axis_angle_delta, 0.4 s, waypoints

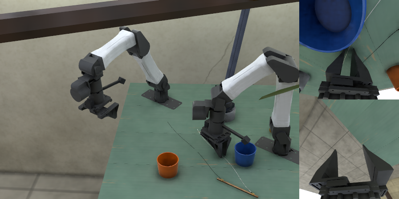R 398 -296 121, -5 1 -100, -5 100 1, 75. L 227 138 12, 3 -3 -100, 98 -20 3, 20. Camera 1321 774 1126, -61 -56 -56, -65 76 -5

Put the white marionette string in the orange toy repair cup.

right position: 0.0 0.0 0.0
left position: -0.4 0.1 0.0; rotation: 0.05 0.97 0.23 1.0; gripper: 1.0
